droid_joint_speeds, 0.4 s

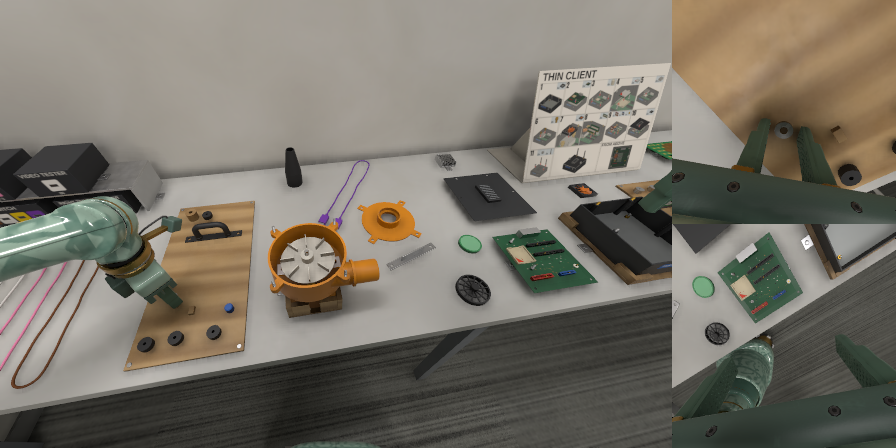R joints 134 82 -103 99 152 -141 82, 419 -491 1058, -1 0 -100, -17 -99 0, 110. L joints 75 72 -82 120 104 -96 40, 411 335 818, 0 0 -100, -62 -79 0, 32. Torso joints 257. Base. Head 0 48. Camera 179 0 1290, 67 0 -74, 0 -100 0

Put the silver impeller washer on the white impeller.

[0.00, 0.00, 0.00, 0.00, 0.00, 0.00, 0.00, 0.00, 0.07, 0.02, 0.02, 0.04, 0.11, -0.09, 0.04, 0.91, 0.000, 0.000, 0.000, 0.000, 0.00, 0.00]
